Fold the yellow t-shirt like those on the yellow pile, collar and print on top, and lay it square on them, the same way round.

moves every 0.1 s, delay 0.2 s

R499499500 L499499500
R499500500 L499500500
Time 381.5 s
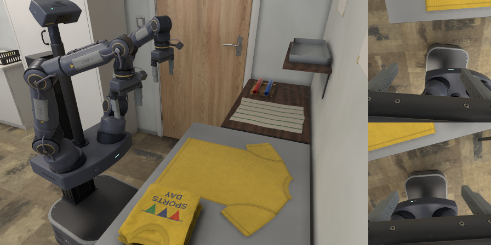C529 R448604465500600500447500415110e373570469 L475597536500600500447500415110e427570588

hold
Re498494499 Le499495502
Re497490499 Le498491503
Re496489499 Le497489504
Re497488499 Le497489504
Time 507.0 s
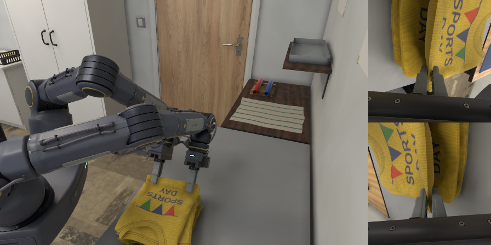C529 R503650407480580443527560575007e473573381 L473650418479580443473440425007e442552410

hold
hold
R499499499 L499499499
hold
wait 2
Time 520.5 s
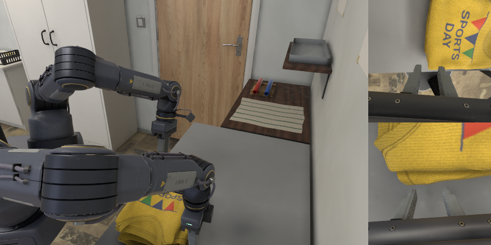C529 R508655369500600500531500595044e463558318 L480634433490595471468469411028e432545404

R509472496
R505475498
R502481499
R500489500
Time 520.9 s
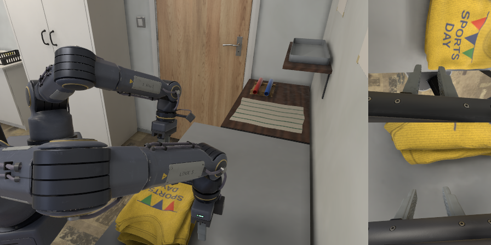C529 R513643367500600500531500595044e461554317 L479634433490595471468469411028e432545404

R499496501
hold
hold
hold
hold
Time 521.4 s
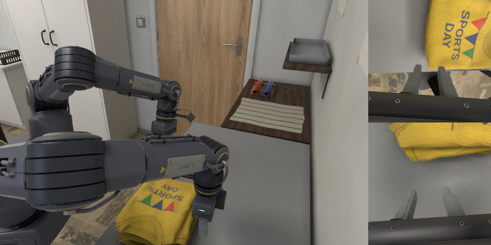C529 R513642367500600500531500595044e460552317 L479634433490595471468469411028e432545404

R499499501
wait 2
R499495501500500500504 L500496502500500500504
R500490501500500500513 L500493503500500500516
R501484500 L501488505
R502479499500500500526 L501483506500500500532
R502473499 L502478508
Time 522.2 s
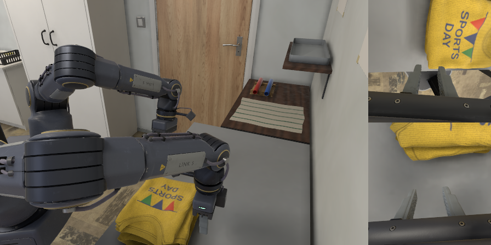C529 R513638367500600500531499595044e460551317 L480631434490595471468469411028e432544404

R503468500500500500530 L502475509500500500535e499493505
R503466499 L503474509
R503466498499500500514e496491502 L503474509500500500522
R503467499 L503474510
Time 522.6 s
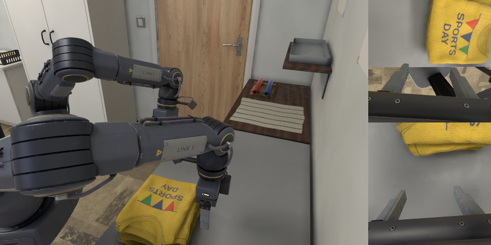C529 R515624366500600500531500595091e457545318 L482620438490595471468469410085e431540407

R503467499500500500509 L502474510500500500513
R503471499 L502478508
R502476499500500500504 L501482507500500500505
R501483500 L501487505
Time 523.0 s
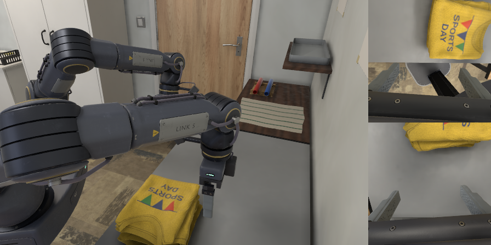C529 R517612365500600500530500595106e455541319 L483611441490595471468469410105e430535410

R500488500 L500491504
L500495502
R499497501
hold
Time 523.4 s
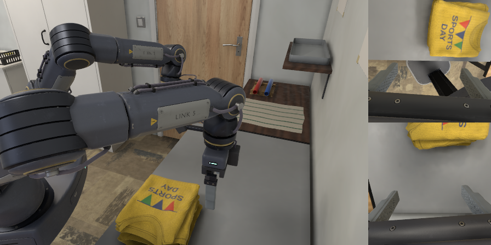C529 R517607365500600500531500595110e454539319 L483607443490595471468469410110e430534412

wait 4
L498500501
hold
hold
L499499501
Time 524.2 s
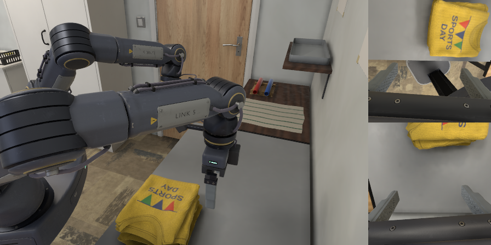C529 R517607365500600500531500595110e454539320 L483607443490595471468469410110e430534412

hold
hold
hold
hold
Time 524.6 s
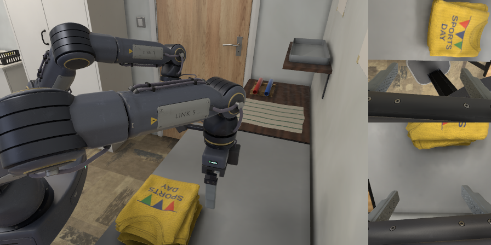C529 R517607365500600500531500595110e454539320 L483607443490595471468469410110e430534412

hold
hold
hold
hold
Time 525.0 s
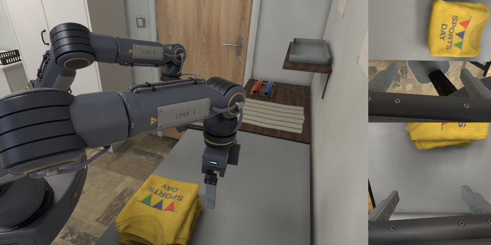C529 R517607365500600500531500595110e454539320 L483607443490595471468469410110e430534412

done
